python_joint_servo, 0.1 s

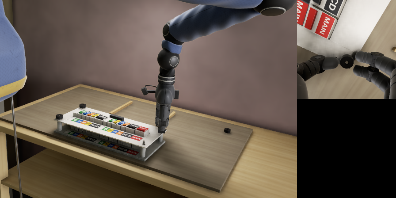R joints 89 65 -114 116 -68 -12 121, 587 -425 72, 0 0 -100, 95 32 0, 29, tips 0 -27 159, 15 26 160, -15 24 160. Torso joints 866. Base. Camera -533 -772 598, 89 32 -33, 37 -93 8
arm.servo_j([1.547, 1.127, -1.989, 2.032, -1.182, -0.204, 2.114])
arm.gripper.move(0.029)
arm.move_thumb(0.000, -0.027, 0.159)
arm.move_index(0.015, 0.026, 0.160)
arm.move_middle(-0.015, 0.024, 0.160)
torso.move(0.866)
base.move(0.000, 0.000, 0.000)

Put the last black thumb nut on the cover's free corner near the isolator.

arm.servo_j([1.548, 1.128, -1.988, 2.033, -1.184, -0.202, 2.113])
arm.move_thumb(0.000, -0.026, 0.159)
arm.move_index(0.015, 0.025, 0.160)
arm.move_middle(-0.015, 0.025, 0.160)
